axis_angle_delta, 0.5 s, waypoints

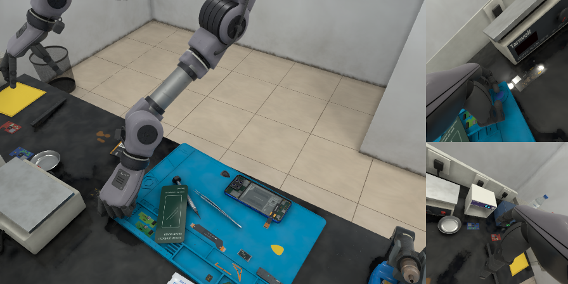R 591 -102 198, 0 -2 -100, 98 -22 1, 96, tips 15 -12 123, 26 105 124, 5 106 125, -16 106 122, -40 102 103. L 579 276 1, 0 0 -100, -96 -27 0, 9, tips 15 -28 108, 22 -60 110, 5 -43 71, -11 -40 63, -27 -37 57. Base. Camera 696 785 694, -45 -56 -70, -78 63 0

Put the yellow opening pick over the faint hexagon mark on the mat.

right thumb: 0.0 0.0 0.0
left position: 0.0 0.0 0.0; gripper: 1.8; thumb: 0.0 0.5 0.0; index: 0.1 -0.9 0.0; middle: 0.0 0.0 0.1; ring: 0.0 0.0 0.1; little: 0.0 0.0 0.2
base: 0.0 0.0 0.0
